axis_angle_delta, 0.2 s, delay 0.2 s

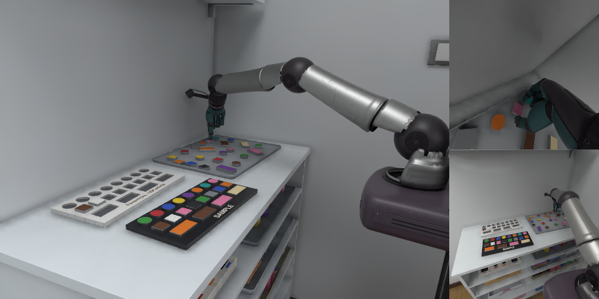R 798 -223 38, 0 0 -100, 60 -80 0, 22, tips 15 21 124, 15 73 125, 6 43 74, -9 40 66, -21 39 59. Base. Camera 36 931 362, 50 -83 -27, -85 -53 5

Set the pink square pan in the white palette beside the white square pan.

position: 0.0 0.0 -0.1; rotation: -0.34 -0.63 -0.70 0.3; thumb: 0.0 0.0 0.0; index: 0.0 -0.1 0.0; middle: 0.0 0.0 0.0; ring: 0.0 0.0 0.0; little: 0.0 0.0 0.0
base: 0.0 0.0 0.0
